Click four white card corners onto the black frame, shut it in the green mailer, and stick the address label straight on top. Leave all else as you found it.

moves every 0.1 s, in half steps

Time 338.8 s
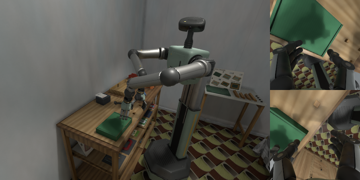C525 R517662498491600497595509530088t500446645i523552647m500552647r477552647e500558560 L487661471482596521497478598071t500545645i523457647m500457646r477457646e550557413

B489468532
B491475525
B493483517
B496491509
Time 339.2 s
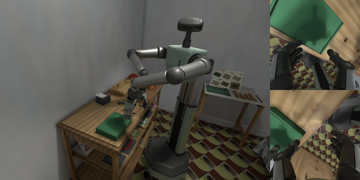C525 R519662501491600496593509536088t500446645i523552647m500552647r477552647e498558562 L492662472481596519490478597071t500545645i523457647m500457646r477457646e560557420

hold
hold
hold
hold
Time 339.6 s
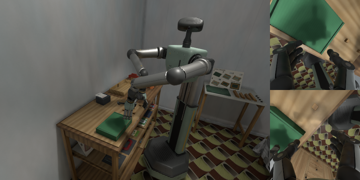C525 R519662500491600497593509536088t500446645i523552647m500552647r477552647e498558563 L492662472481596520490478597071t500545645i523457647m500457646r477457646e560557421

hold
hold
R489482488497518504500t500504500i500497500m500497500r500496500 L484492520492484498500t500497500i500503500m500504500r500504500
R475466470498536508500t500507500i500493500m500493500r500493500 L463486540482466496500t500493500i500507500m500507500r500507500
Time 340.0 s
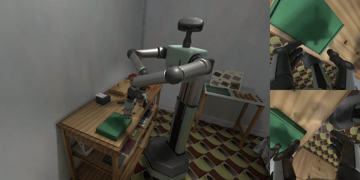C525 R518659499489599496595511528085t500447645i523550647m500551647r477550646e498557562 L490661474481597515482482597068t500544645i523458647m500458646r477459646e558557423

R463450456498552510500t500511500i500490500m500490500r500490500 L442480561476450493500t500490500i500510500m500510500r500510500
R499498503500500500500t500510500i500489500m500488500r500489500 L501498502500500500500t500488500i500512500m500511500r500511500
R519520522t500508500i500488500m500488500r500488500 L529506478t500488500i500512500m500512500r500512500
Rt500506500i500488500m500488500r500488500 Lt500488500i500512500m500512500r500512500
